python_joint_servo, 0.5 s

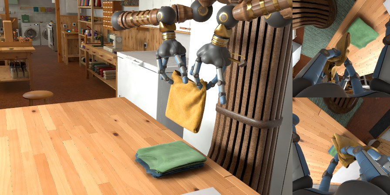R joints 33 81 -89 129 84 -82 21, 469 33 1147, -3 24 -97, 27 94 22, 195, tips 0 -142 158, 12 -1 176, 0 120 173, -12 1 175. L joints 69 105 -101 143 93 -55 -35, 446 194 1157, 4 -28 -96, 29 92 -25, 195, tips 0 151 152, 13 -1 178, 0 -121 173, -10 1 176. Torso joints 473. Base. Camera 1268 1020 1440, -53 -80 -28, -84 54 3
right.servo_j([0.578, 1.421, -1.559, 2.256, 1.465, -1.433, 0.365])
right.gripper.move(0.195)
right.move_thumb(0.000, -0.142, 0.158)
right.move_index(0.012, -0.001, 0.176)
right.move_middle(0.000, 0.120, 0.173)
right.move_ring(-0.012, 0.001, 0.175)
left.servo_j([1.209, 1.839, -1.759, 2.503, 1.631, -0.965, -0.613])
left.gripper.move(0.195)
left.move_thumb(0.000, 0.151, 0.152)
left.move_index(0.013, -0.001, 0.178)
left.move_middle(0.000, -0.121, 0.173)
left.move_ring(-0.010, 0.001, 0.176)
torso.move(0.473)
base.move(0.000, 0.000, 0.000)

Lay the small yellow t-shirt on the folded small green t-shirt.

right.move_index(-0.001, 0.000, 0.168)
right.move_ring(0.000, 0.000, 0.168)
left.move_index(0.000, 0.000, 0.170)
left.move_ring(0.003, 0.000, 0.168)
base.move(0.000, 0.011, 0.001)
